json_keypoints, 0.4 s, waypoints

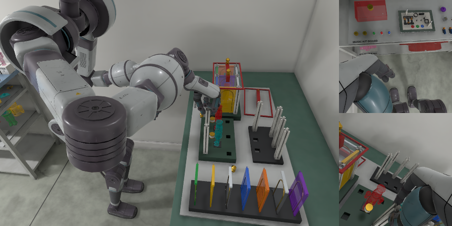R 590 -109 1021, 3 -1 -100, 99 -10 4, 4, tips 21 42 153, 24 77 154, 9 55 79. L 233 136 786, -56 -50 -66, -69 -15 71, 119, tips 21 14 152, 30 -130 154, 6 -130 154. Base. Camera 600 -828 1635, -17 74 -65, 98 16 -7
{"right": {"points": [586.3, -108.3, 1140.4, 578.3, -108.0, 1020.1, 602.6, -110.5, 1021.0], "thumb": [21.1, 41.5, 152.9], "index": [23.7, 77.5, 154.4], "middle": [9.0, 55.2, 78.6]}, "left": {"points": [299.7, 196.1, 865.1, 184.6, 124.8, 835.1, 280.7, 146.3, 737.0], "thumb": [21.4, 13.5, 151.9], "index": [29.9, -129.6, 153.6], "middle": [5.8, -130.1, 154.5]}, "base": [0.0, 0.0, 0.000]}

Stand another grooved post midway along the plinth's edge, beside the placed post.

{"right": {"points": [586.2, -109.2, 1161.7, 573.4, -108.4, 1041.2, 607.2, -111.9, 1042.4], "thumb": [21.0, 31.8, 153.0], "index": [22.6, 84.9, 154.4], "middle": [9.0, 54.2, 82.6]}, "left": {"points": [299.9, 196.1, 865.1, 184.7, 124.8, 835.2, 280.8, 146.3, 737.1]}, "base": [0.0, -0.1, 0.000]}
